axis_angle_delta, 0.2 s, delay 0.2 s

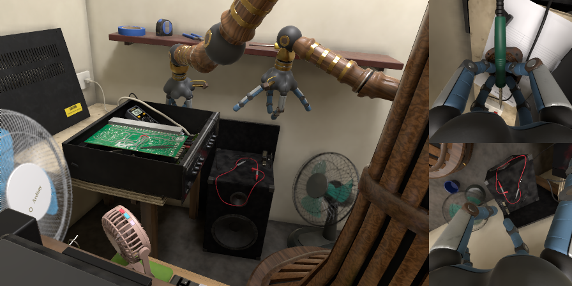R 524 -16 771, 14 -4 -99, 96 -25 14, 25, tips 0 -23 179, 146 0 157, 0 22 179, -146 0 157. L 857 243 678, 31 -13 -94, -89 -40 -24, 32, tips 0 26 178, 24 -2 177, 3 -26 178, -27 2 178. Camera -366 679 1189, 79 -41 -46, -42 -90 7

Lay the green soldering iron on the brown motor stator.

right position: 0.0 0.0 0.0; gripper: 2.6; thumb: 0.0 0.0 0.0; index: 0.0 0.0 0.0; middle: 0.0 0.0 0.0; ring: 0.0 0.0 0.0
left position: -0.1 0.0 0.1; rotation: -0.28 -0.93 -0.24 0.1; gripper: 1.7; thumb: 0.1 -1.0 -0.5; index: -1.3 0.4 -0.6; middle: -0.6 1.6 -0.8; ring: 1.5 -0.5 -0.7
